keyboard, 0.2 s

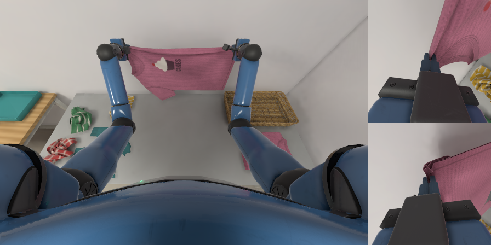R 284 390 713, 1 38 92, 0 92 -38, 5. L -323 390 715, 0 38 92, 0 92 -38, 4. Base. Head 0 60. Camera 1707, 0 87 50, 100 0 0

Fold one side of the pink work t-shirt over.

R> a1 f23 s22 k3 x5 L> a1 f24 s21 k3 x4
